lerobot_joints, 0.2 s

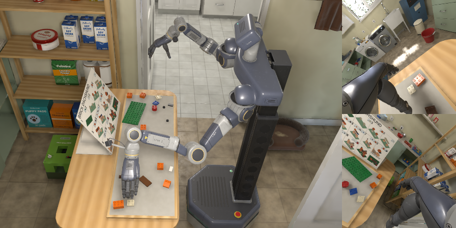R joints 69 75 -50 104 67 -97 20, 476 -352 1116, 0 0 -100, 100 0 0, 96, tips 15 -12 123, 21 106 124, 4 106 125, -13 107 122, -28 104 102. L joints 36 67 -37 53 -1 -102 73, 589 505 997, 1 0 -100, -3 -100 0, 96, tips 15 12 123, 21 -106 124, 4 -106 125, -13 -107 122, -28 -104 102. Torso joints 593. Base. Camera 439 1408 2253, -2 -74 -67, -100 -1 4
{"right_j1.pos": 69.3, "right_j2.pos": 75.3, "right_j3.pos": -50.4, "right_j4.pos": 103.7, "right_j5.pos": 66.9, "right_j6.pos": -96.8, "right_j7.pos": 19.6, "right_grip.pos": 100, "right_thumb_x.pos": 14.9, "right_thumb_y.pos": -12.0, "right_thumb_z.pos": 123.1, "right_index_x.pos": 21.1, "right_index_y.pos": 105.6, "right_index_z.pos": 124.2, "right_middle_x.pos": 3.9, "right_middle_y.pos": 106.3, "right_middle_z.pos": 125.3, "right_ring_x.pos": -12.5, "right_ring_y.pos": 106.7, "right_ring_z.pos": 121.6, "right_little_x.pos": -28.1, "right_little_y.pos": 104.4, "right_little_z.pos": 102.2, "left_j1.pos": 36.2, "left_j2.pos": 67.2, "left_j3.pos": -37.2, "left_j4.pos": 53.4, "left_j5.pos": -1.1, "left_j6.pos": -102.2, "left_j7.pos": 72.7, "left_grip.pos": 100, "left_thumb_x.pos": 15.1, "left_thumb_y.pos": 12.0, "left_thumb_z.pos": 123.1, "left_index_x.pos": 21.1, "left_index_y.pos": -105.7, "left_index_z.pos": 124.2, "left_middle_x.pos": 4.0, "left_middle_y.pos": -106.2, "left_middle_z.pos": 125.3, "left_ring_x.pos": -12.5, "left_ring_y.pos": -106.9, "left_ring_z.pos": 121.5, "left_little_x.pos": -28.1, "left_little_y.pos": -104.4, "left_little_z.pos": 102.2, "t1.pos": 592.9, "forward.pos": 0.0, "left.pos": 0.0, "turn_left.pos": 0.0}

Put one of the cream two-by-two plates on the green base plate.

{"right_j1.pos": 69.3, "right_j2.pos": 75.2, "right_j3.pos": -50.5, "right_j4.pos": 103.7, "right_j5.pos": 66.8, "right_j6.pos": -96.8, "right_j7.pos": 19.6, "right_grip.pos": 100, "right_thumb_x.pos": 14.9, "right_thumb_y.pos": -12.0, "right_thumb_z.pos": 123.1, "right_index_x.pos": 21.1, "right_index_y.pos": 105.6, "right_index_z.pos": 124.2, "right_middle_x.pos": 3.9, "right_middle_y.pos": 106.3, "right_middle_z.pos": 125.3, "right_ring_x.pos": -12.6, "right_ring_y.pos": 106.7, "right_ring_z.pos": 121.6, "right_little_x.pos": -28.2, "right_little_y.pos": 104.3, "right_little_z.pos": 102.2, "left_j1.pos": 38.2, "left_j2.pos": 67.1, "left_j3.pos": -39.4, "left_j4.pos": 52.1, "left_j5.pos": 0.3, "left_j6.pos": -102.3, "left_j7.pos": 75.3, "left_grip.pos": 100, "left_thumb_x.pos": 15.1, "left_thumb_y.pos": 12.0, "left_thumb_z.pos": 123.1, "left_index_x.pos": 21.1, "left_index_y.pos": -105.7, "left_index_z.pos": 124.2, "left_middle_x.pos": 4.0, "left_middle_y.pos": -106.2, "left_middle_z.pos": 125.3, "left_ring_x.pos": -12.5, "left_ring_y.pos": -106.9, "left_ring_z.pos": 121.5, "left_little_x.pos": -28.1, "left_little_y.pos": -104.4, "left_little_z.pos": 102.2, "t1.pos": 593.2, "forward.pos": 0.0, "left.pos": 0.0, "turn_left.pos": 0.0}
